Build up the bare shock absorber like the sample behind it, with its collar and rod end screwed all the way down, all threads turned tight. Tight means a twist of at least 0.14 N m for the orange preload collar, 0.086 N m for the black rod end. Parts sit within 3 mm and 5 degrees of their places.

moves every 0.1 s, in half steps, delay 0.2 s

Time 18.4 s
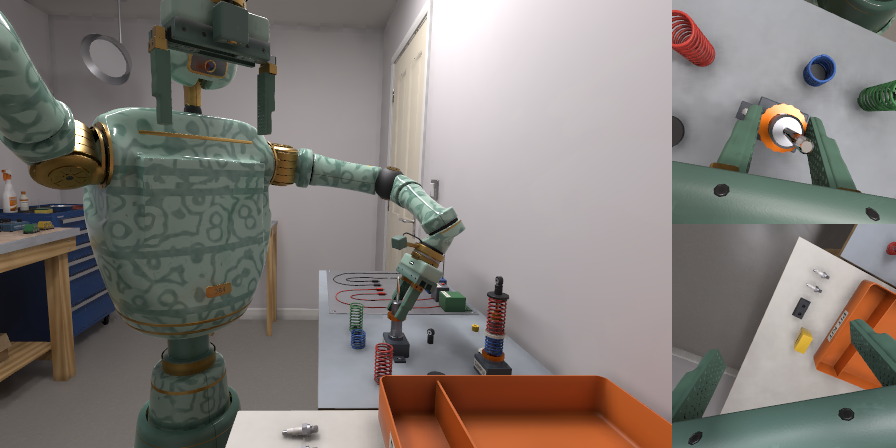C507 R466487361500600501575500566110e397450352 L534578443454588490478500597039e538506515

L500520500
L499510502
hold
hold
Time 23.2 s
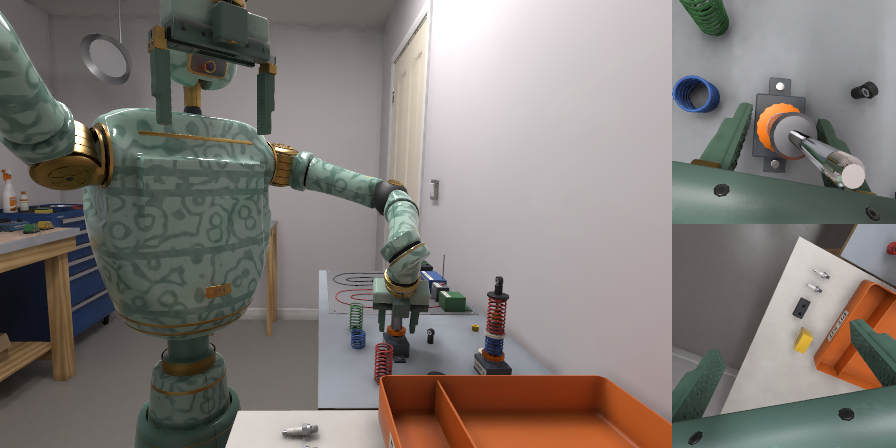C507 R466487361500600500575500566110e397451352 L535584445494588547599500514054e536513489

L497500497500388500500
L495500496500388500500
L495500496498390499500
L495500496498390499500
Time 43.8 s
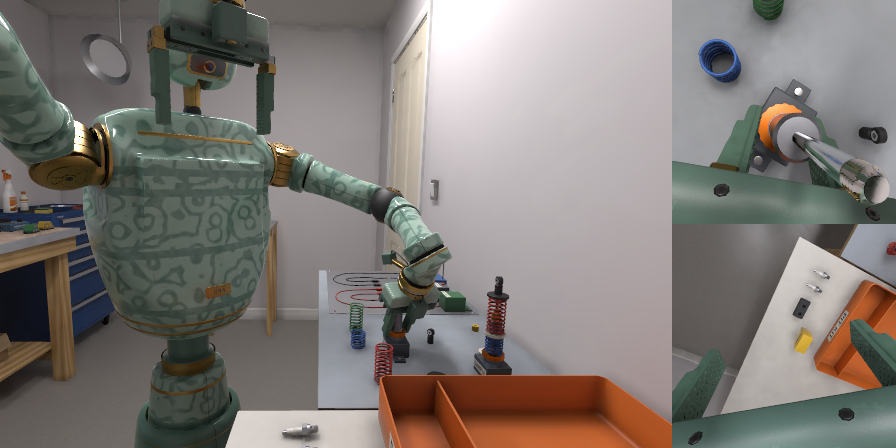C507 R466487361500600501575500566110e397450352 L534585445492588547598500518039e533520491

L507500498500612500500e495526535
L507500495500612500500
L507500495503612500500
L504500495501612498500
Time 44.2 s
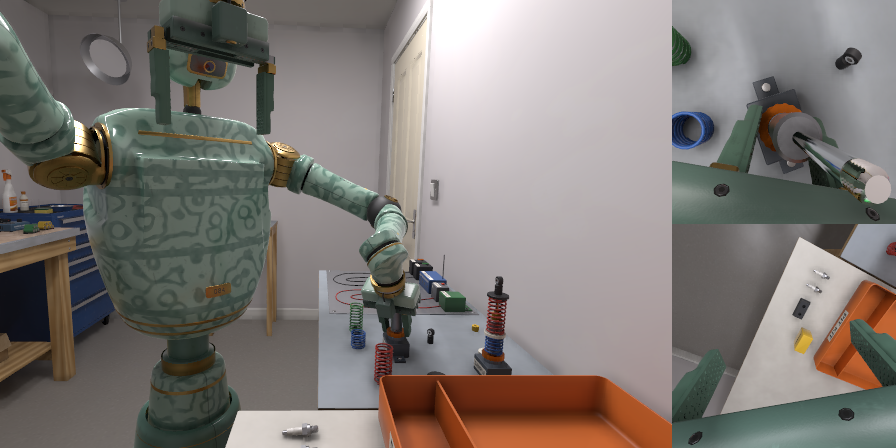C507 R466487361500600501575500566110e397451352 L536585445529589536577500437039e532526498

L504500495501612498500
L502500494503612500500
L499500494503612500500
L498500493503612500500
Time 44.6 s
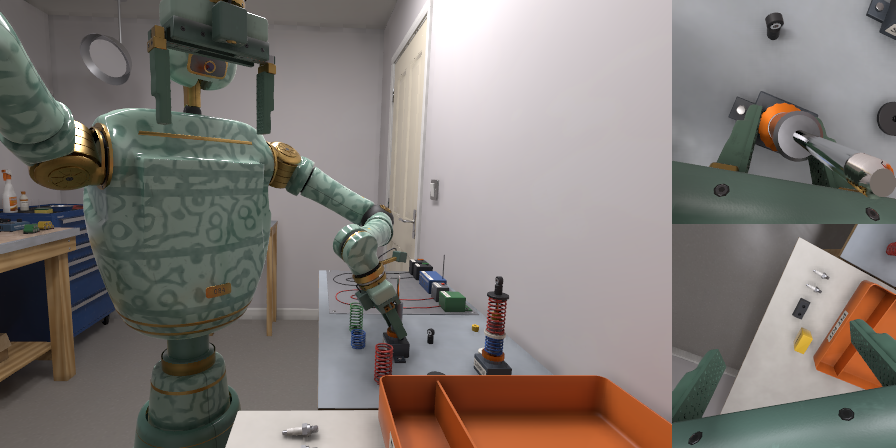C507 R466487362500600501575499566110e397450352 L536585444547588501502499400039e530530516

L497500495503612500500
L494500495502606501500
L493498497502600501500
L494498498500578500500
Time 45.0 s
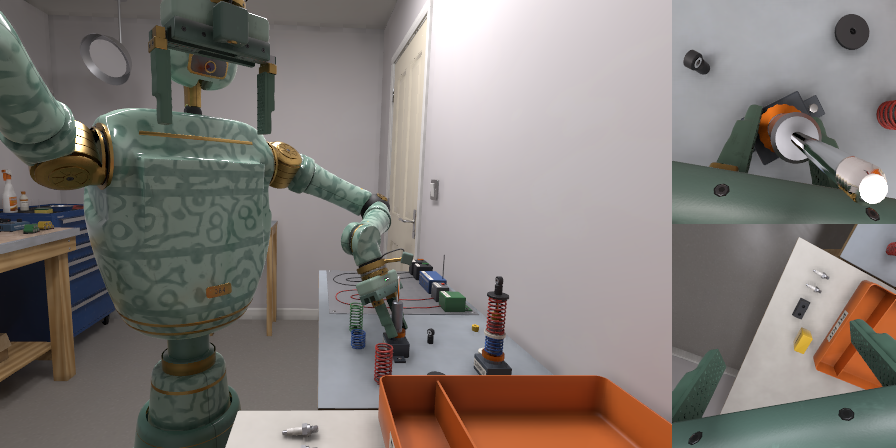C507 R466487362500600500575500566110e397450352 L536586443532588465426500432039e529520533

L496498499500552500515
L496498499500528500500
hold
hold
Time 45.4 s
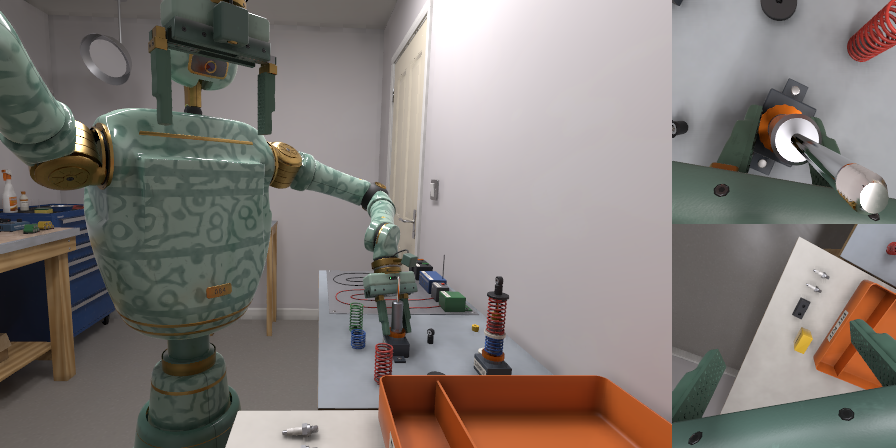C507 R466487361500600501575500566110e397450352 L535585442510588454402499478054e529515537

L502498501500498500500
L502500501500472500500
L502500501500434500500
L503500503500410500500
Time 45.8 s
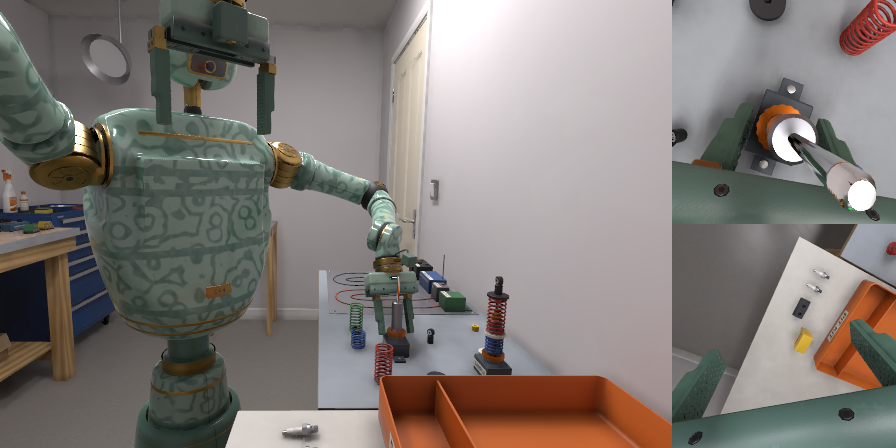C507 R466487361500600501575500566110e397450352 L536585442513588455404499471054e529516537

L506498502500398500500e507540447
L505498504500392497500
L505498504500388497500
L503500505500386500500
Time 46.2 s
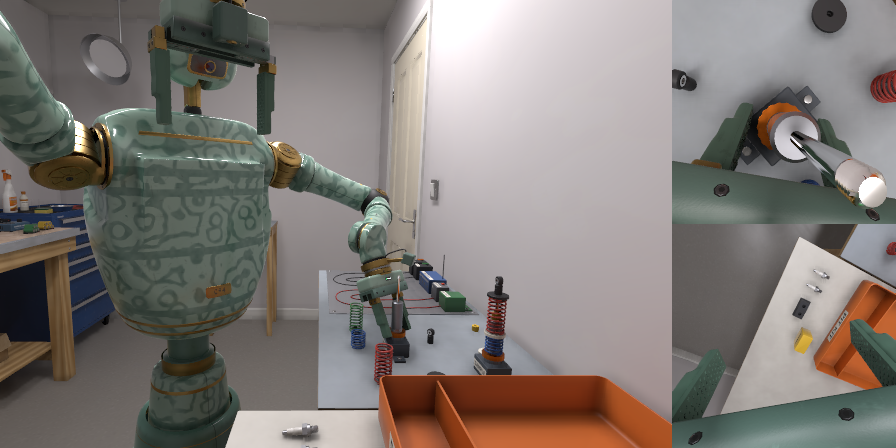C507 R466487361500600500575500566110e397450352 L536585443539589476449499414054e530524526

L501500506500386500500
L499498504501388498500e506508404
L499498504501388498500
L498500506500386500500
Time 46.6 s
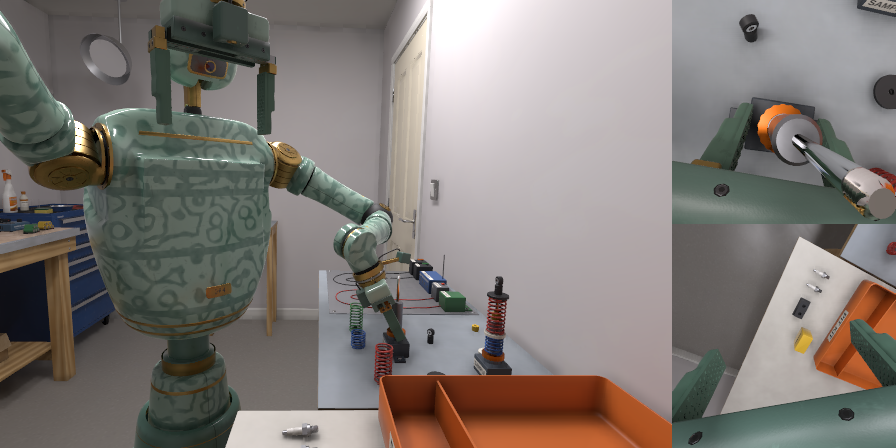C507 R466487361500600500575500566110e397450352 L536586444544589514532500405054e530531507

L496500505500386500500
L495498503500388500500
L495498503499388502500
L493498502499388502500
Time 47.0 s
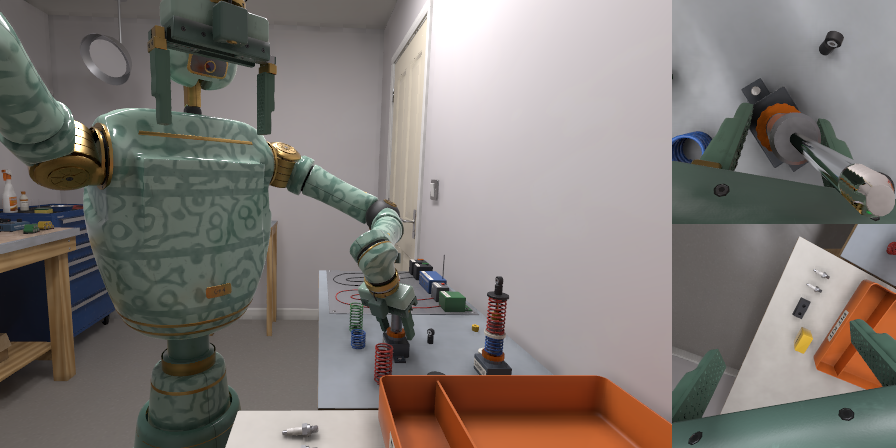C507 R466487361500600500575500566110e397450352 L536586445522588541588500453054e533523492

L493498502500388500500
L493498499500388500500e506490515
L494498498497388500500
L494500498497388500500
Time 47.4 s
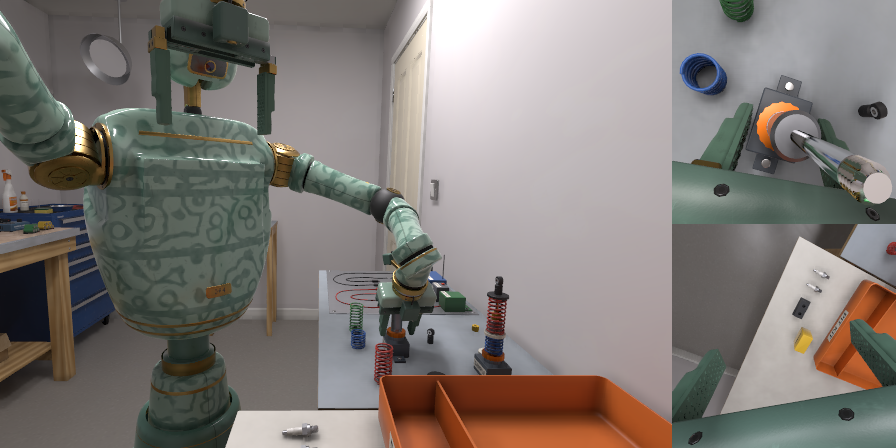C507 R466487361500600501575500566110e397450352 L535585445483588544593500536054e534518491

L495500496500388500500
L495500496500390500500
L498500496497390500500
L500498497497406500500
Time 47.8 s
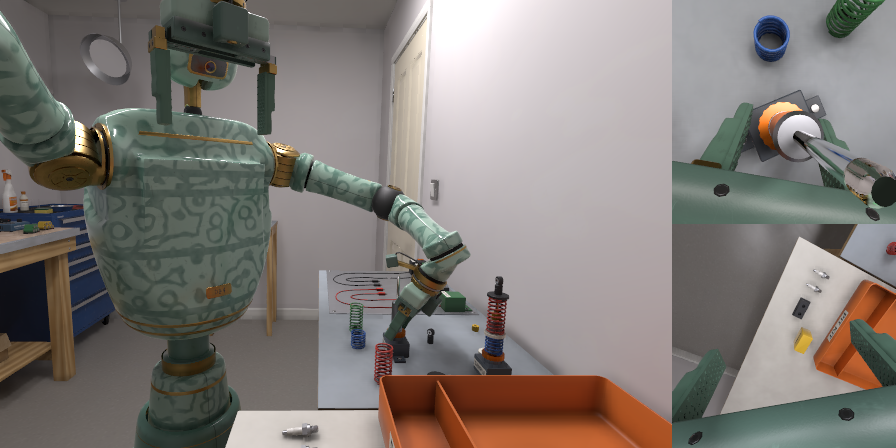C507 R466487361500600501575500566110e397451352 L534585444456588516533499594054e536517504

L498498499498438499500
L498498499500468500460
L498500499499490502460
L499500502500500500460
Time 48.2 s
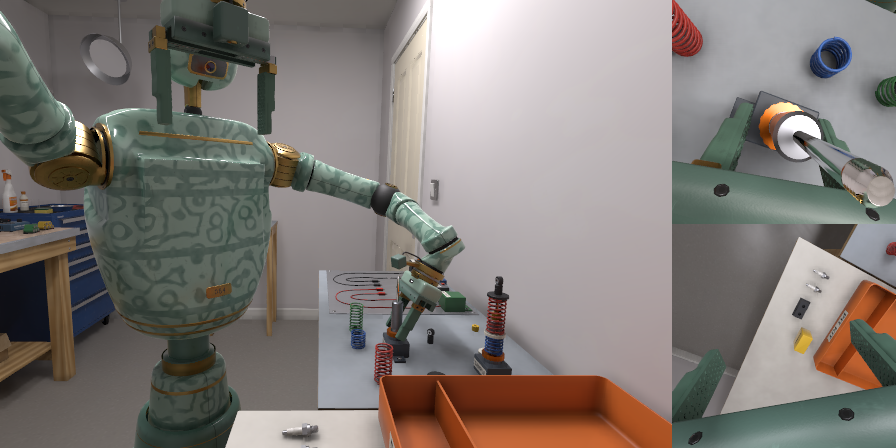C507 R466487362500600501575500566110e397451352 L534585443455588488474500596054e535516516

L498500499500500500490
L498500499498500499490
L498500499498502499490
L498500499500502500500
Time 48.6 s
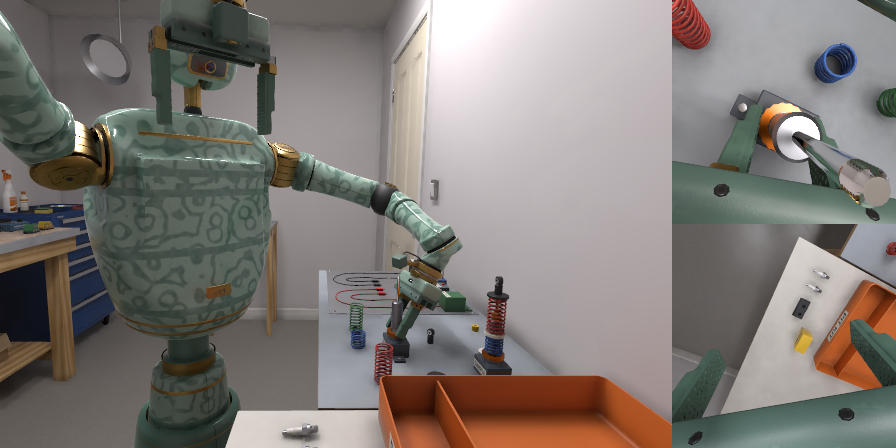C507 R466487361500600501575500566110e397451352 L534585443455588486471500596039e535516517

hold
hold
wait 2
L499502502500540500500
L499502504500580500500
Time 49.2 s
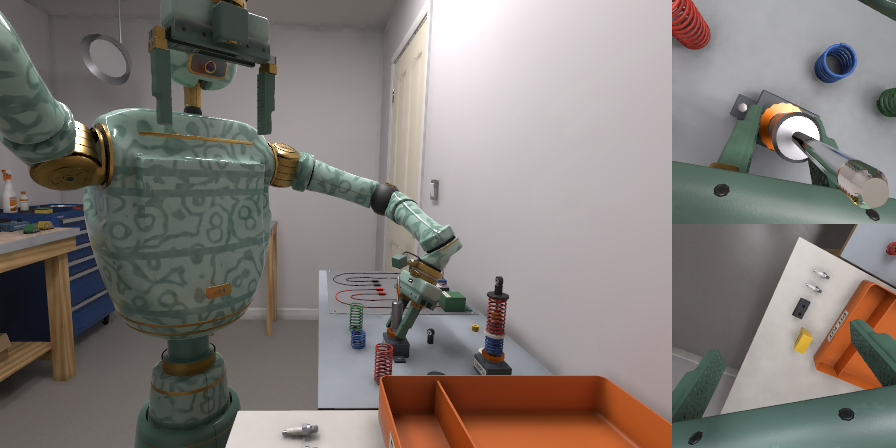C507 R466487361500600500575500566110e397450352 L534585443455588487471500596039e535516517

L499502504500598500500
L502502504500604500500
L502502504498608499500
L505502504498610499500
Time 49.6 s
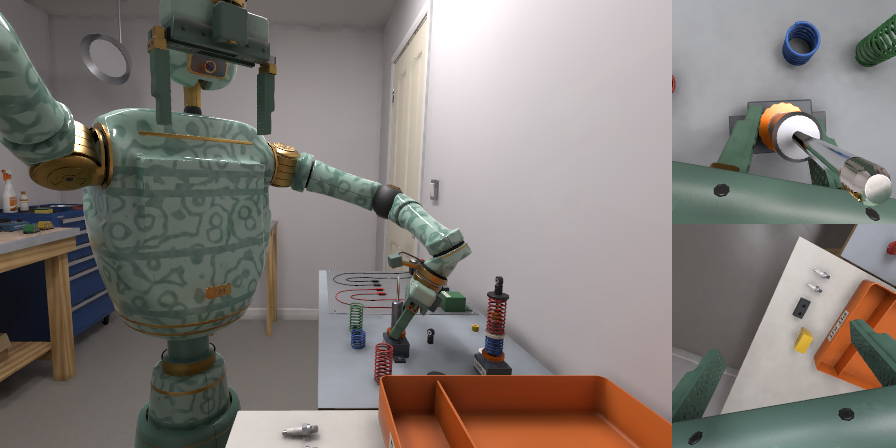C507 R466487361500600500575500566110e397450352 L534585444456588518539500592039e536517501

L505502504500610500500
L506502502500608500500
L506502502500602500500e491518485
L506502502500592500500
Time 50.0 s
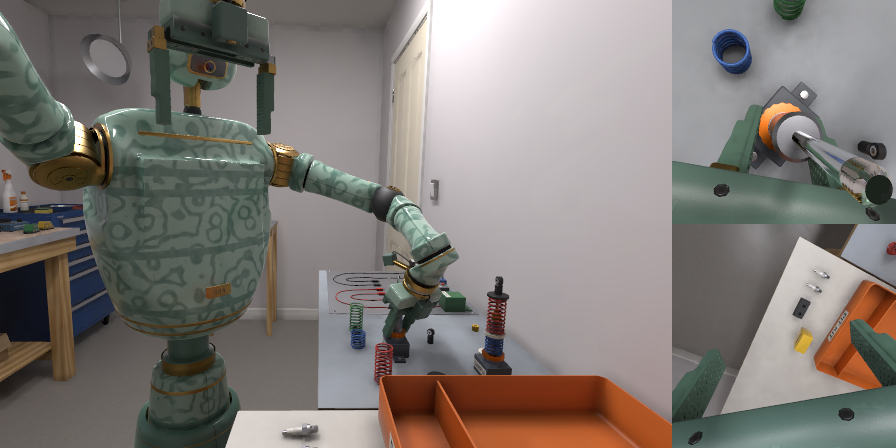C507 R466487361500600500575500566110e397450352 L534585445487588545596501526039e534518491

L506500499500582500490
L506500499500572500490
L504500501500562500490
L506500502501552498500
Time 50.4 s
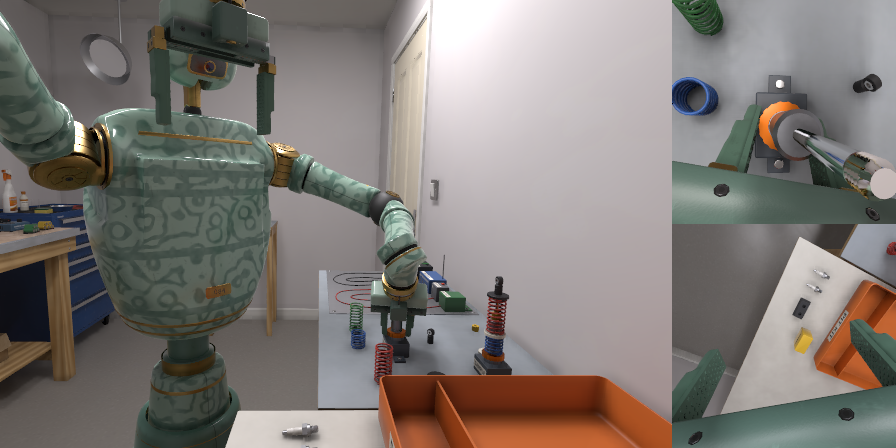C507 R466487361500600501575500566110e397451352 L535586445511588545597501475039e533521491

L504498501500540500500e495518516
L503498500500528500500
hold
L503500500500506500500
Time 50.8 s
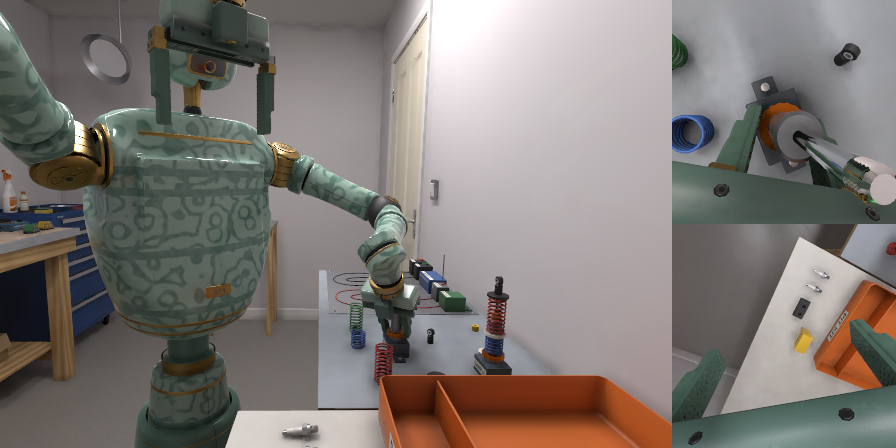C507 R466487361500600501575500566110e397450352 L535586445524588540585501447040e532525494

hold
hold
L503498500500500497518
hold
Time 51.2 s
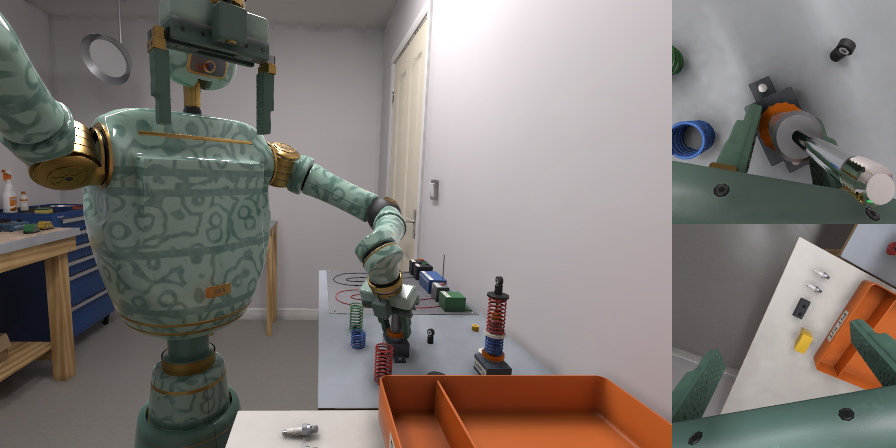C507 R466487361500600501575500566110e397450352 L535586445525588539584501445039e532525494

hold
hold
L497498500500502500500
L492494494500512500500
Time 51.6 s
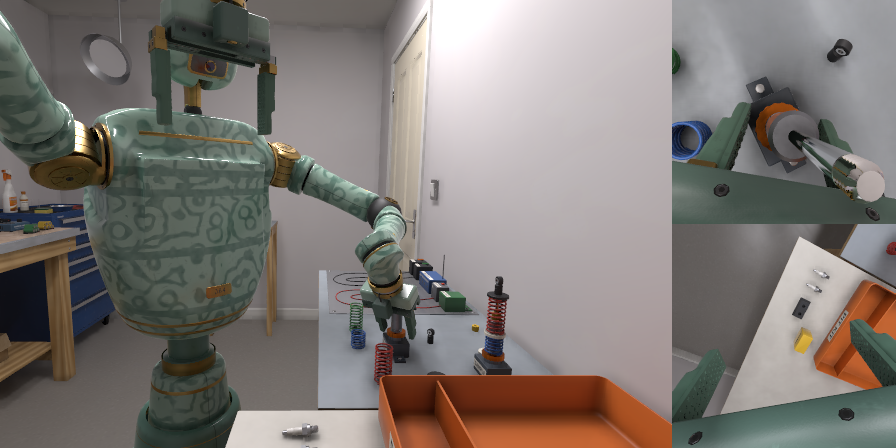C507 R466487361500600501575500566110e397450352 L536585445526588539584500445057e532525494

L486488489500522500500
L482486488500528500500
L479486491500532500497e505486497
L473488499501536498500
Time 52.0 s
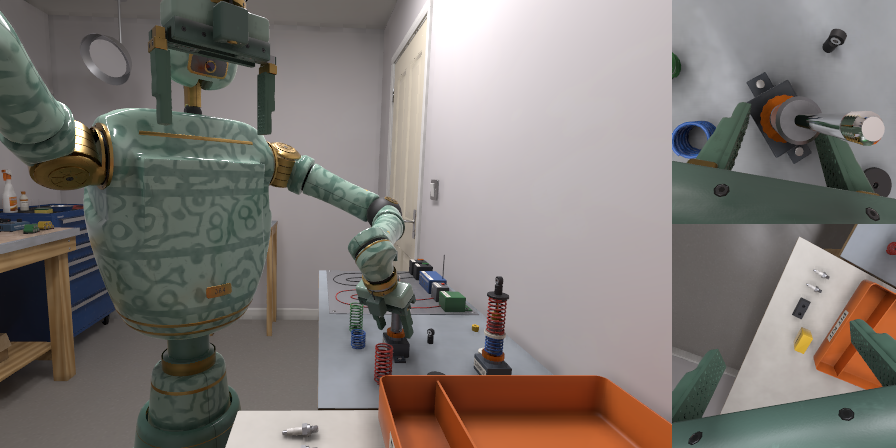C507 R466487361500600501575500566110e397450352 L533583442532588534572500431057e532525494

L468490505501538498497
L457492514502540501500
L448492522500544503500
L444490524499544502500
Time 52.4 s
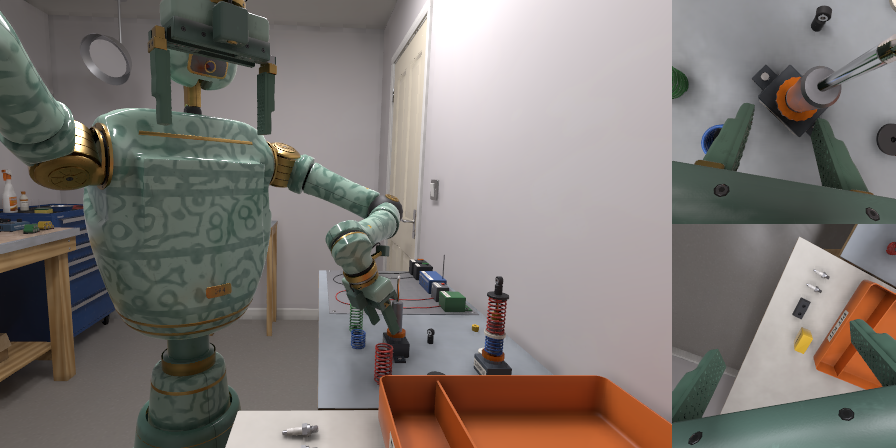C507 R466487361500600501575500566110e397450352 L526581444541588525552500415051e533523496

L447488524500540500500e506490515
L461494517502528501500
L477504510502514501500
L491506505502506501500
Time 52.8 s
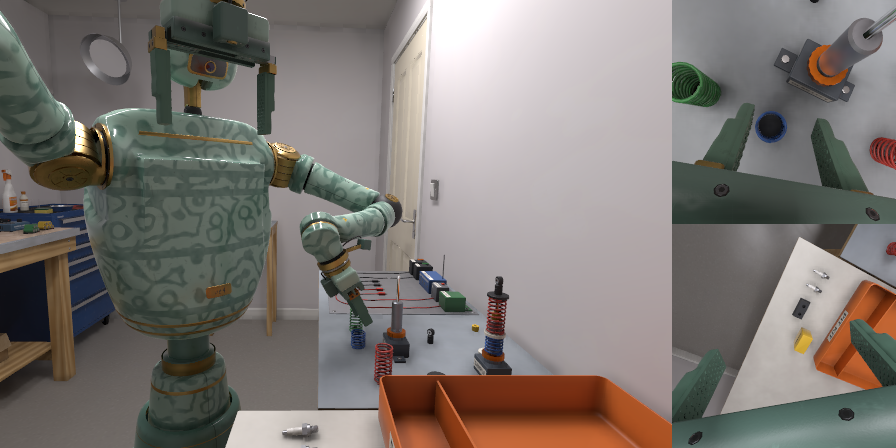C507 R466487361500600501575500566110e397451352 L515579448545588511525500403051e534523500

hold
hold
hold
hold
hold
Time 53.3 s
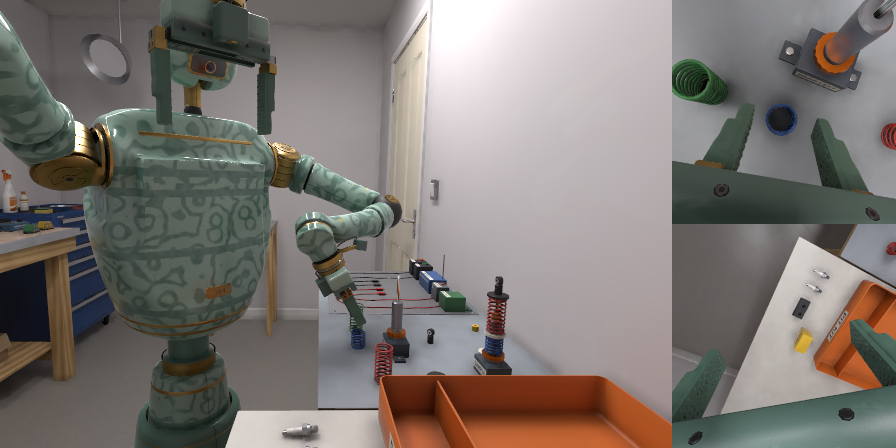C507 R466487361500600501575500566110e397451352 L514580449545589511522500402051e534524501

hold
L501500498
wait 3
L499512502498500499500
L500528503
L503538503
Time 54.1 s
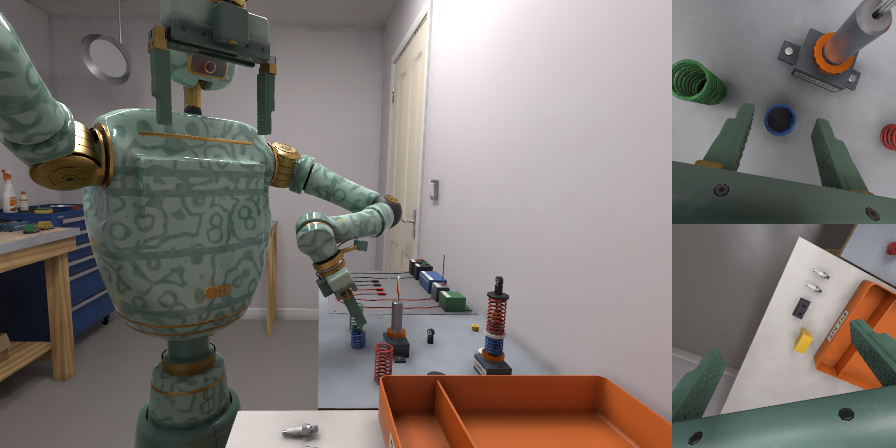C507 R466487361500600501575500566110e397451352 L515580449545588511522500402051e533525501

L502540501
L500534500
L500524500
L500510500
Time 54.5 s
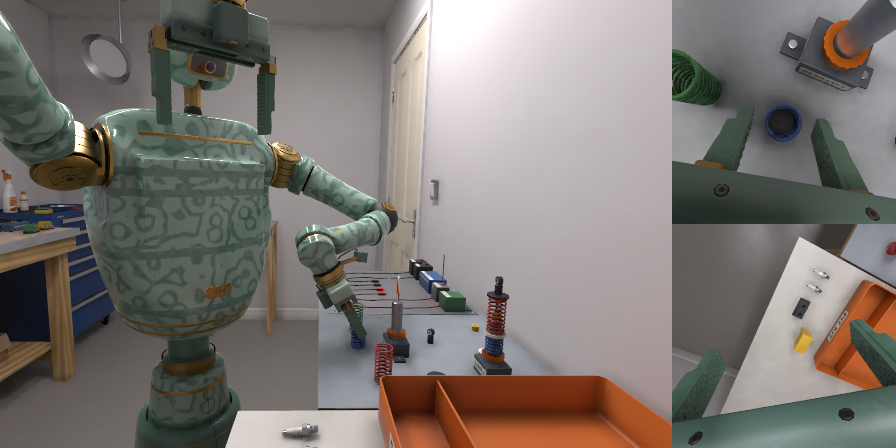C507 R466487361500600501575500566110e397451352 L515589449546588510522500403051e531530503

hold
hold
L499500502500500500490
hold
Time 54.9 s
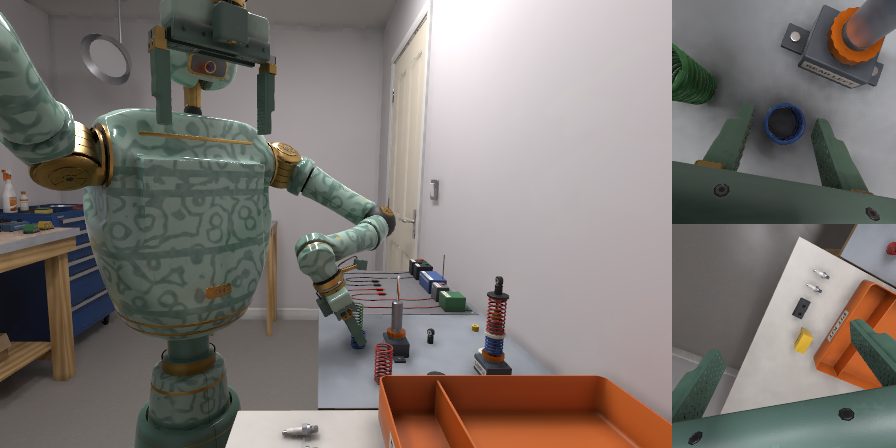C507 R466487361500600501575500566110e397451352 L515591449546588510522500402051e530531503

hold
L500498500
L500498500500500500460
hold
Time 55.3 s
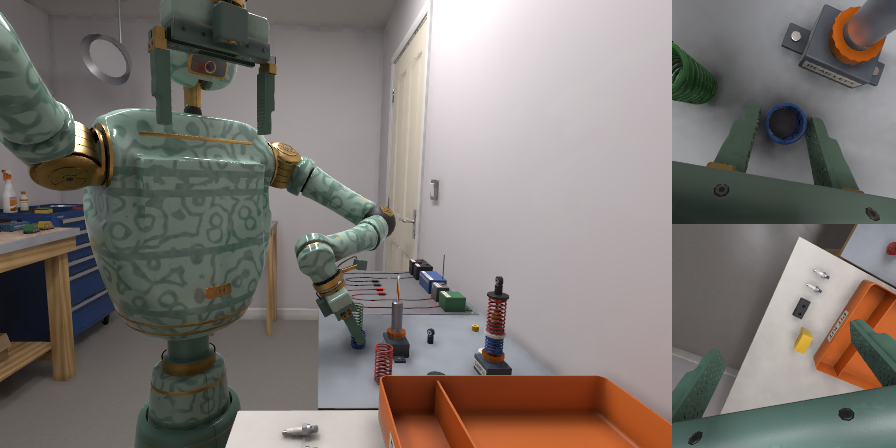C507 R466487361500600501575500566110e397451352 L515591449546588510522500402032e530531503

hold
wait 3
L501482498
L506462499
L514438499
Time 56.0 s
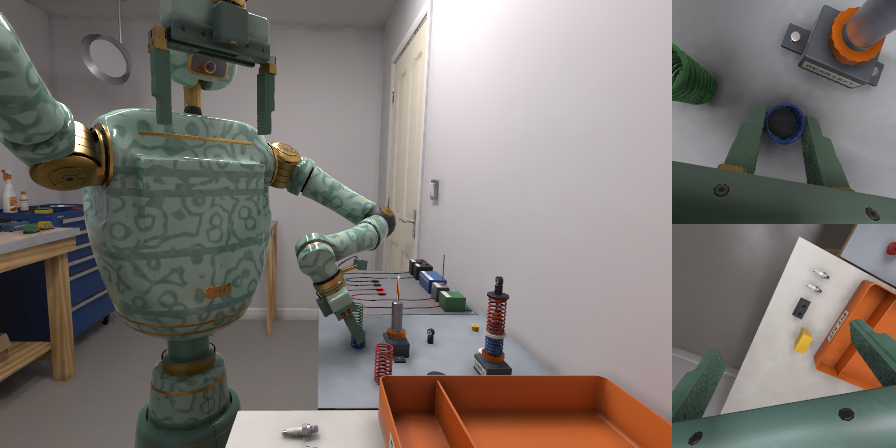C507 R466487361500600501575500566110e397451352 L515588449546588510522500402032e531530503

L524418496
L529404493
L531398494
L525394495
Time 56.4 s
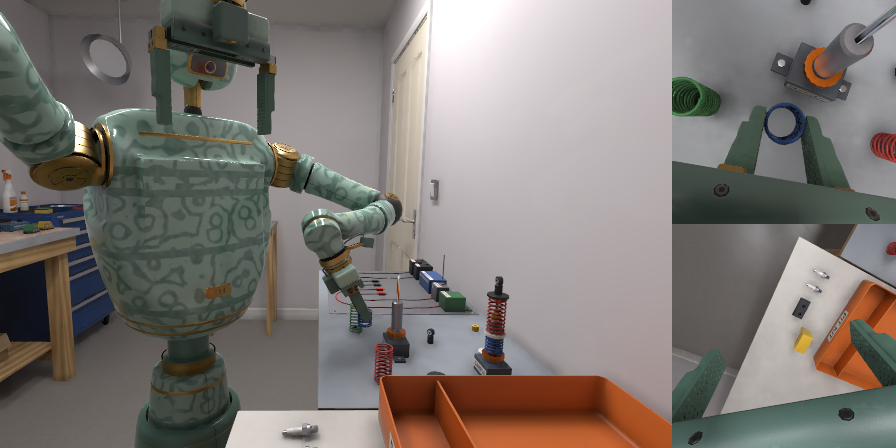C507 R466487361500600501575500566110e397451352 L520573448546588510522500402032e536518503

L519394495
L517408495
L519428495
L531450494
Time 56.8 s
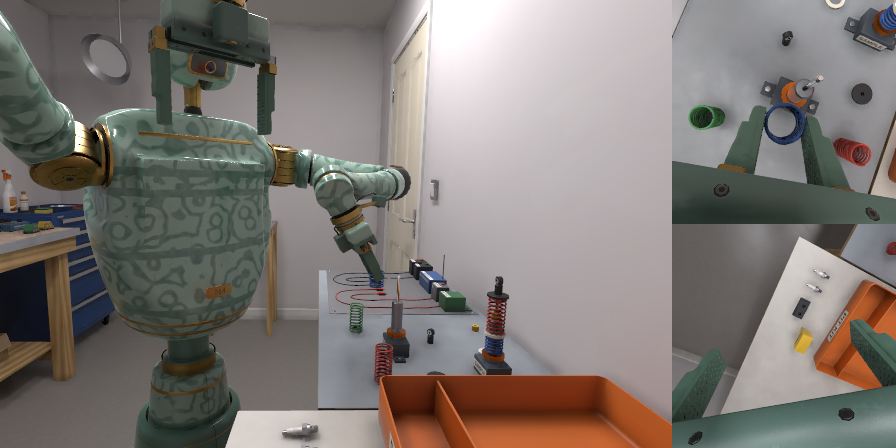C507 R466487361500600501575500566110e397451352 L525550446546588510522500402032e539500502

L540468492
L542486490
L535504492
L522524495
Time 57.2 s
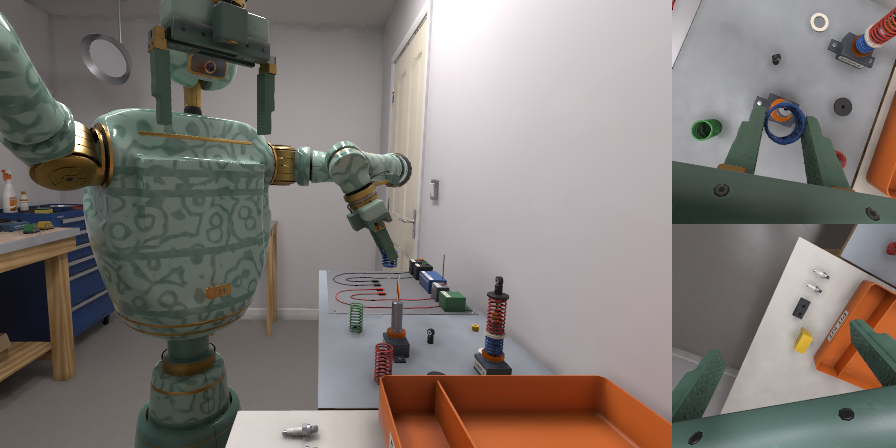C507 R466487361500600501575500566110e397451352 L534543444545589510522500402032e539496505

L508540499
L500552500
L499558502
L500550500
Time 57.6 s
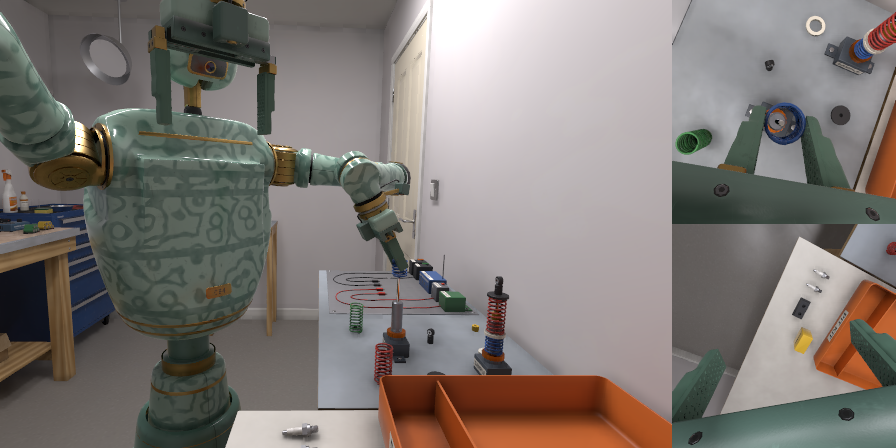C507 R466487361500600501575500566110e397451352 L536551444545588510522500403032e539503505

L500536500
L497518500
L497504500
hold
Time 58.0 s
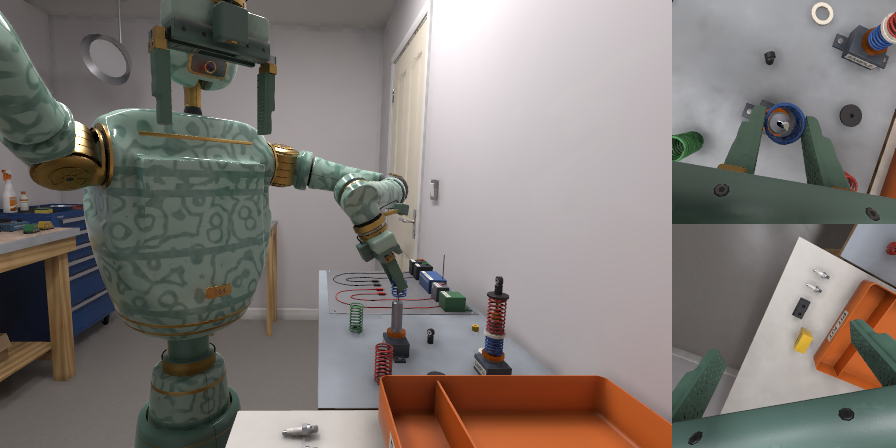C507 R466487361500600501575500566110e397451352 L536560444546588510522500402032e538510506

hold
L499508502
L497516500
L497516500
L500514500
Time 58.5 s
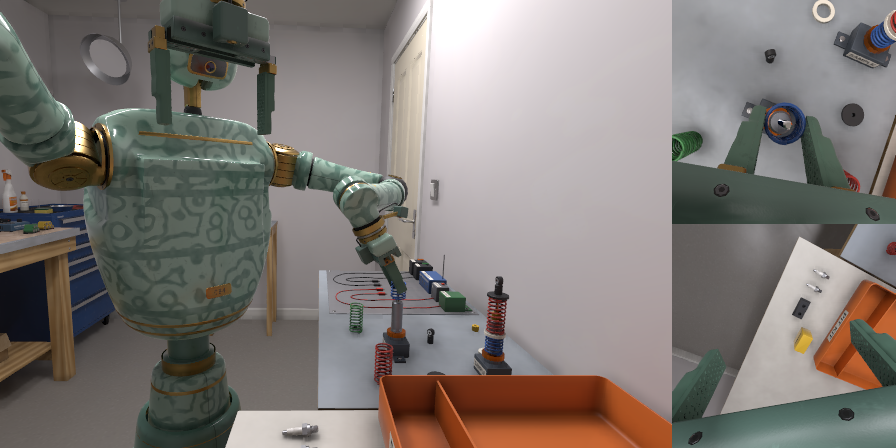C507 R466487361500600501575500566110e397451352 L535562444545588510522500402032e538511506

L500520500
L497530500
L497538500
L500542500
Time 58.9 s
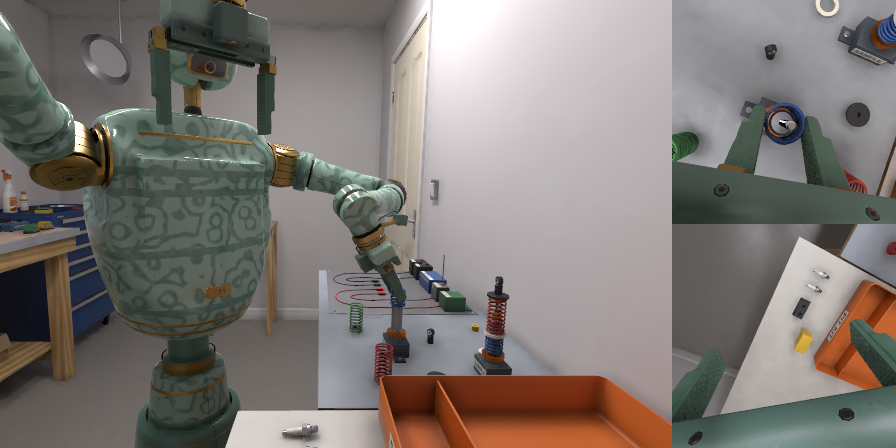C507 R466487361500600501575500566110e397451352 L535567444545588510522500402032e537514506

L500542500
L499540502
L499532502
L500520500
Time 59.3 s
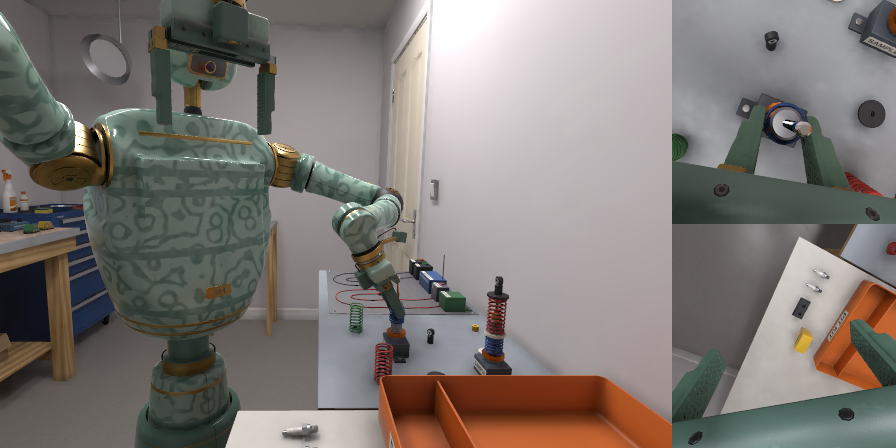C507 R466487361500600501575500566110e397451352 L535577444545588511522500403032e535520506

L500508500
hold
hold
L499500502501500498518
hold
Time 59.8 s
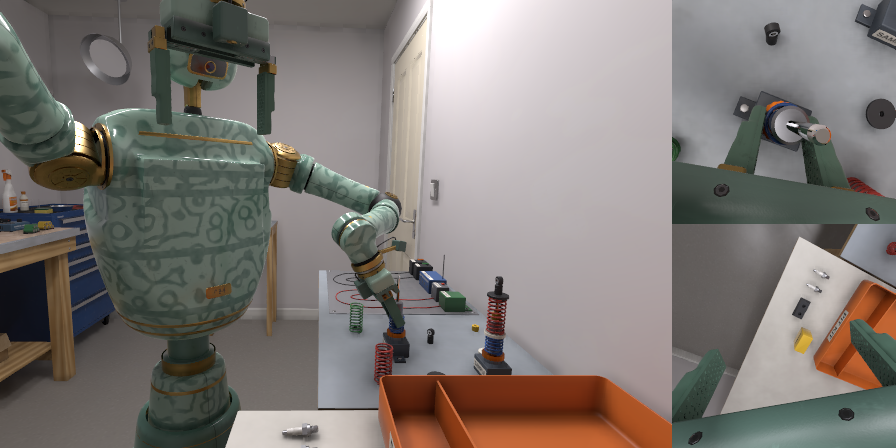C507 R466487361500600501575500566110e397451352 L535579444546588510522500402032e534522507

hold
L500498500
L503490500
L507474501499498502500
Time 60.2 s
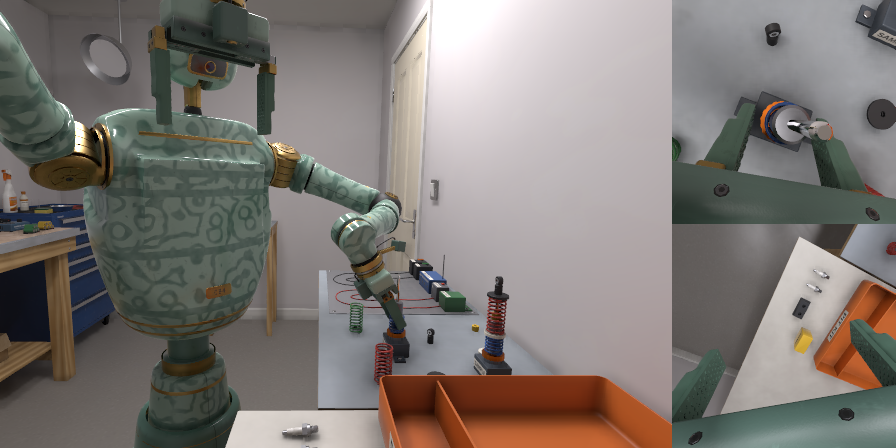C507 R466487361500600501575500566110e397451352 L535579444546588511522500402050e534522506

L513464503
L520464504499500504500
L534462502497500507500
L552460503497500510500e503484525
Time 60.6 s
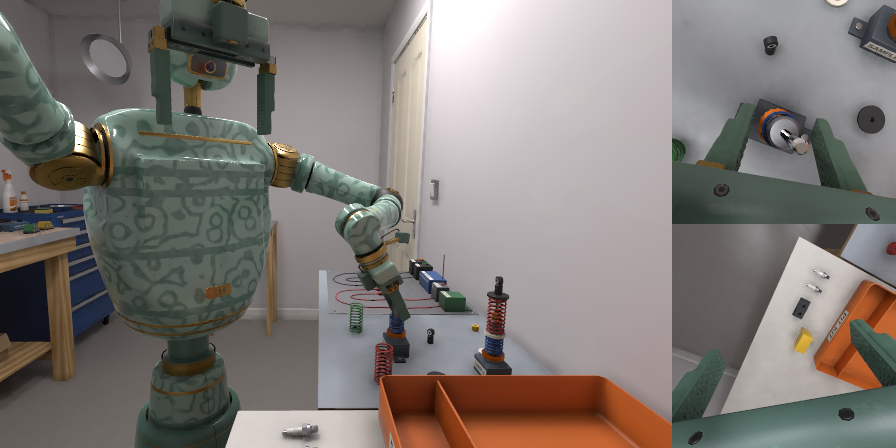C507 R466487361500600501575500566110e397451352 L538573444544589510523500403050e536518508

L564462503498500512500
L567472503498502509500
L573488502499506504503
L580512503500514500500
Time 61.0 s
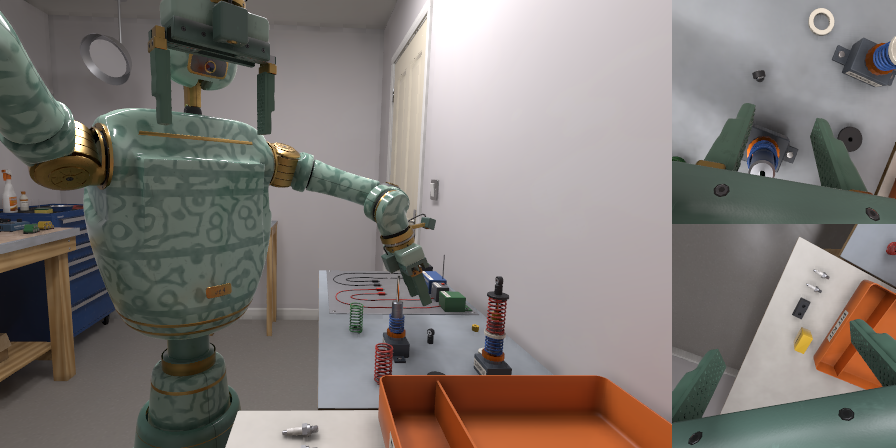C507 R466487361500600501575500566110e397450352 L552565444537592508522500403050e536515512

L587536507501522493500
L593554509502530488500
L593558506500534487500
L585552497500532487500
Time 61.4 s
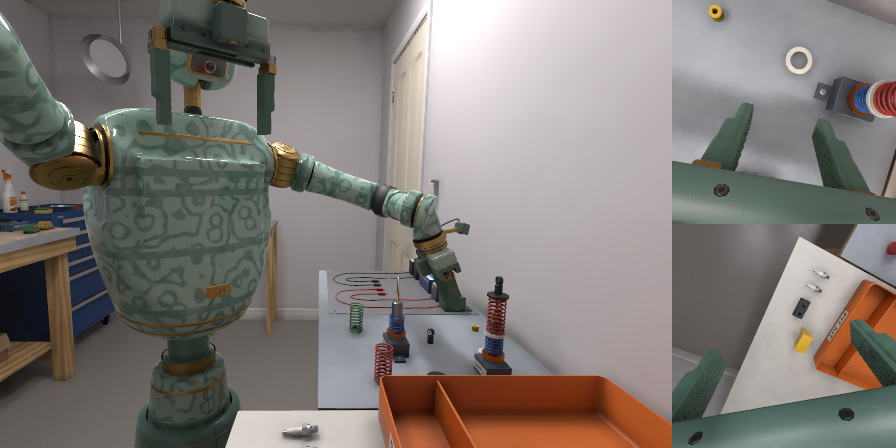C507 R466487361500600501575500566110e397451352 L571572445540591503507501400053e535519515

L563544492499526489500
L538534492498516493500
L518522494
L505508497500502497500
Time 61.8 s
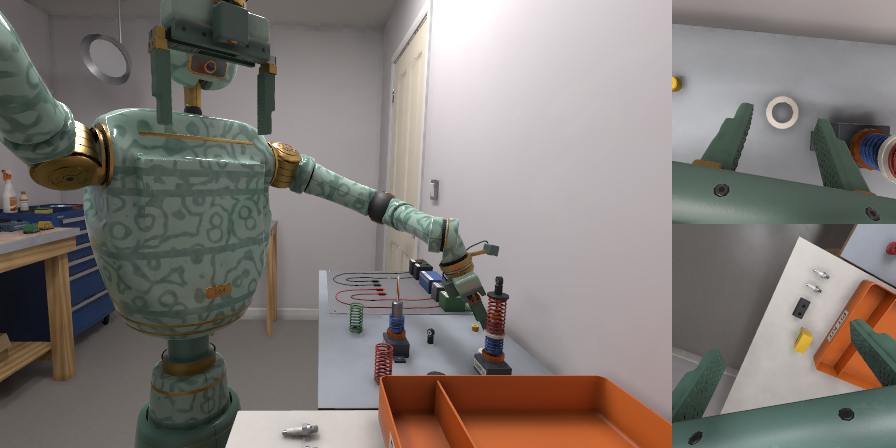C507 R466487361500600501575500566110e397451352 L585582444546589495489500401053e533523514

hold
L497500500
hold
hold
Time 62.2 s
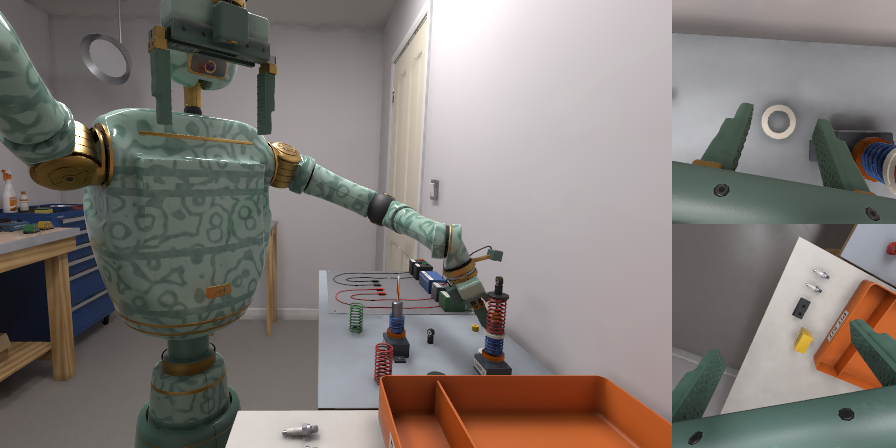C507 R466487361500600501575500566110e397450352 L586583444547588494488500401053e533523514

L503514500
L506530499
L504540498
L503544500
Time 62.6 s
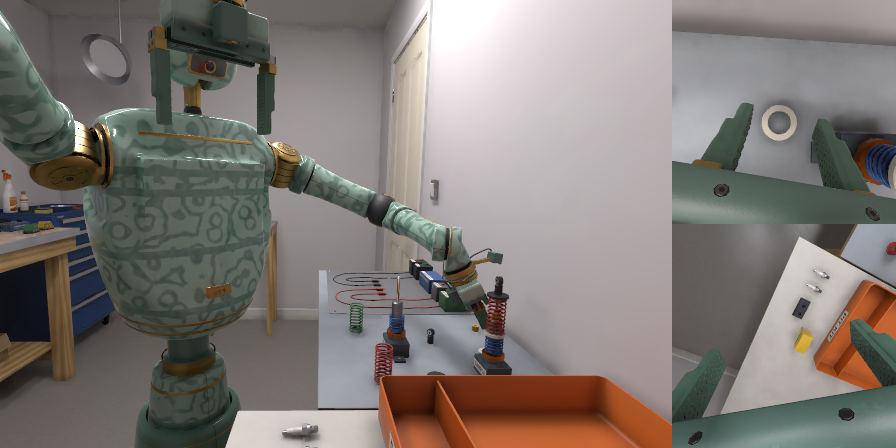C507 R466487361500600501575500566110e397450352 L587587444547588494488500401053e533524513

L502538501
L500526500
L498512499
hold
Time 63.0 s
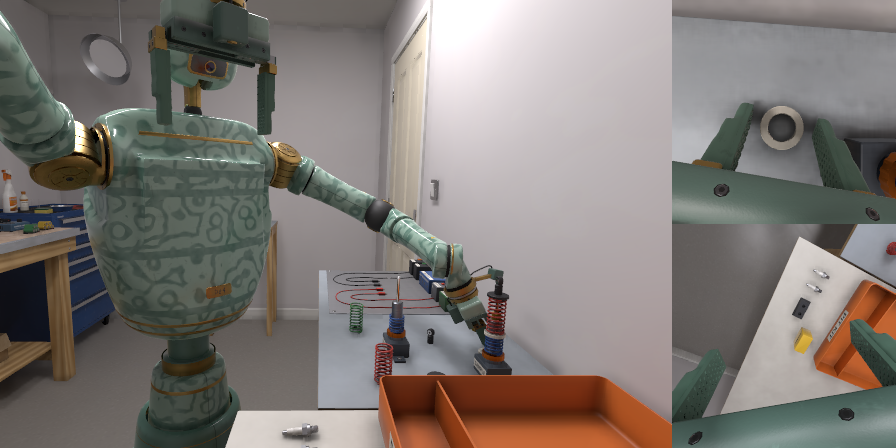C507 R466487361500600501575500566110e397450352 L587595443547588494488500401053e531528510

hold
L499498502500500500494
hold
hold
